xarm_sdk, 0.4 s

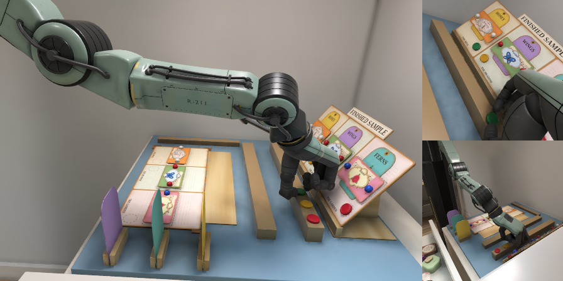R 802 -243 47, 3 1 -100, 98 22 3, 13, tips 22 33 129, 23 79 131, 8 52 89, -13 48 80. Camera 440 -684 378, 30 88 -37, 95 -31 4
arm.set_servo_cartesian([802.0, -243.0, 46.8, 178.3, -0.1, 102.7])
arm.set_gripper_position(96)
arm.move_thumb(21.8, 33.4, 128.6)
arm.move_index(23.4, 78.9, 130.6)
arm.move_middle(7.7, 52.2, 89.4)
arm.move_ring(-13.2, 48.3, 79.7)

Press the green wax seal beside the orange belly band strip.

arm.set_servo_cartesian([802.7, -243.2, 47.8, 178.2, -0.1, 102.7])
arm.set_gripper_position(46)
arm.move_thumb(21.7, 38.4, 128.6)
arm.move_index(23.4, 73.9, 130.6)
arm.move_middle(7.4, 52.3, 88.8)
arm.move_ring(-13.2, 48.2, 79.2)
